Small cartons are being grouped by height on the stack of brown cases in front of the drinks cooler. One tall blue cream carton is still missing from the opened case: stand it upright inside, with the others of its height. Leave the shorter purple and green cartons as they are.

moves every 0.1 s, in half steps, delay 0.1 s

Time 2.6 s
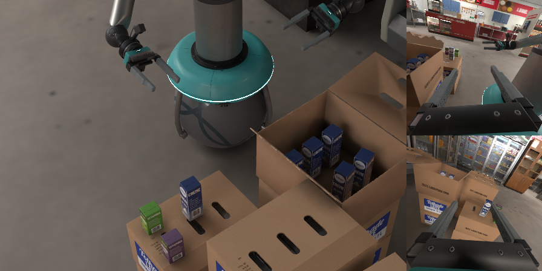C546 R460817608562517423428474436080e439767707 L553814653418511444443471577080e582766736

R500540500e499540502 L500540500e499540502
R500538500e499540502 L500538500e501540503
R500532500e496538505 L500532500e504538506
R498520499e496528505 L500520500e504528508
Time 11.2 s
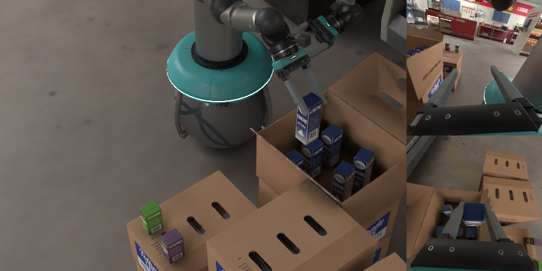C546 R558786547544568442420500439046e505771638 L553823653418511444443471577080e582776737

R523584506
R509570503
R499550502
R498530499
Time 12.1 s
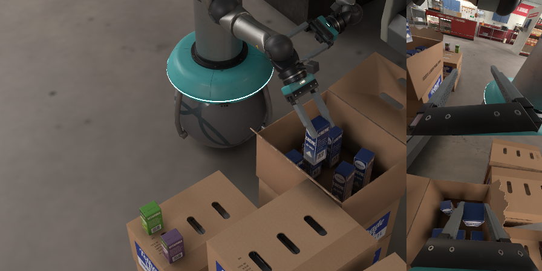C546 R563805547544568442421500439046e503775641 L553823653418511444443471577080e582777737

R499538502
R499554502
R499570502
R499580502e484506490
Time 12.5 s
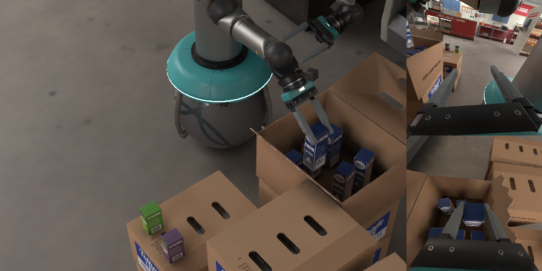C546 R563813548544568442421500439046e502776642 L553823653418511444443471577080e582777737

R498584499e488500485
R498582499e502490484
R498570499e508484479
R499560502e507480475
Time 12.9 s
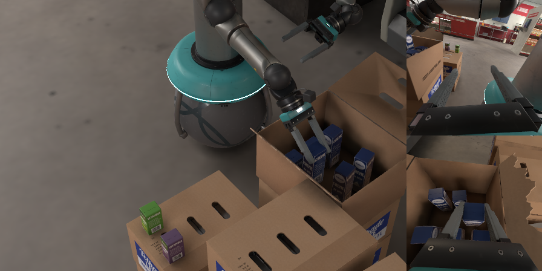C546 R562831548544568442420500439046e501775639 L553823653418511444443471577080e582777737

R498546499e507478470
R500532500e506478472
R500516500e503486480
R502508501e502492490
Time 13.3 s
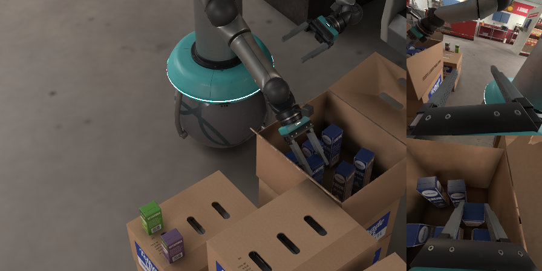C546 R562842548544568442421500439046e502771633 L553823653418511444443471577080e582776737

R500502500e502496494
Re503498499
hold
hold
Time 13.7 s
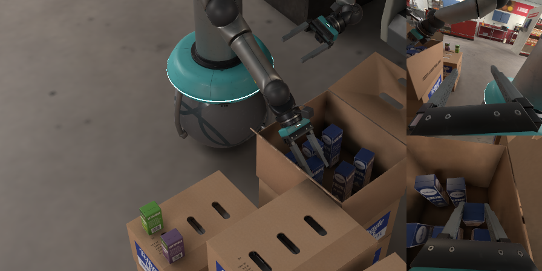C546 R562843548544568442420500439046e502769632 L553823653418511444443471577080e582776737

R500500500
R500504500
R499510497
R500498500
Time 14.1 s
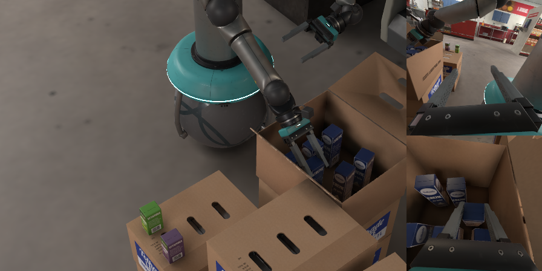C546 R562843548544569442421500439046e502767629 L553823653418511444443471577080e582776737

R499498504500500500504
R501498504
hold
hold
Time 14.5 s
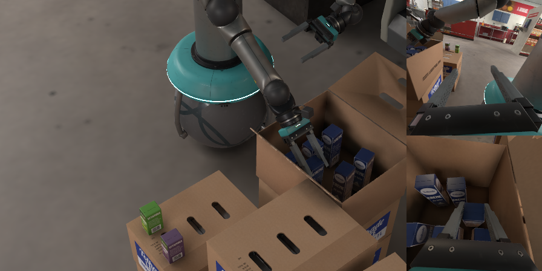C546 R562843548544569442421500439046e502769632 L553823653418511444443471577080e582776737

hold
R501500498500500500514
hold
hold
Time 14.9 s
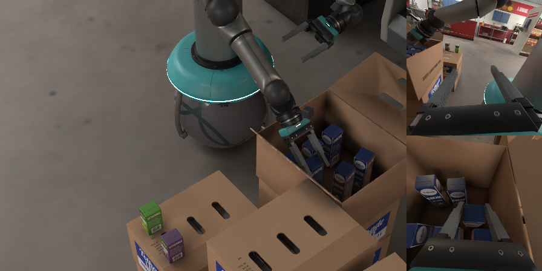C546 R563843548544568442421500439055e502769631 L553823653418511444443471577080e582776737

hold
hold
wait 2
Re492504499
R502494501
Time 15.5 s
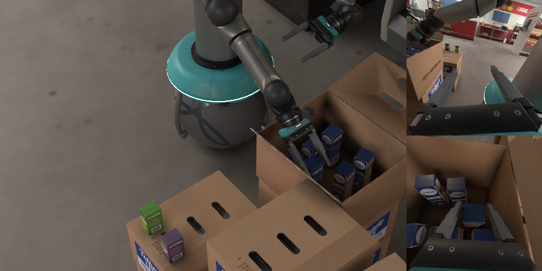C546 R563843548544569442421500439060e502768631 L553823653418511444443471577080e582776737

R499486502
R498468506
R492450505500500500520
R485430507500496500500
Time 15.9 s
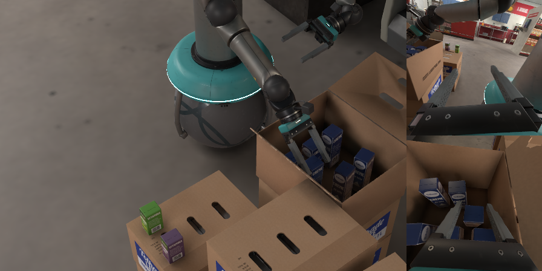C546 R562838548544569442420500439060e501773635 L553823653418511444443471577080e582776737

R476418513500488500500e481532540
R470416519500480500500e471530528
R465420521500474500500e465526513
R465430519500476500500e467520503
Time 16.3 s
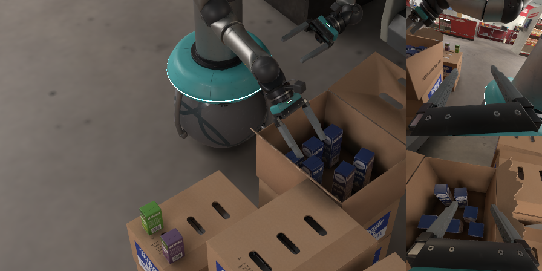C546 R556821552550569447427500431080e498779644 L553823653418511444443471577080e582776737

R467444515500480500500e471512498
R475462510500486500500
R481478506500492500500
R490488503
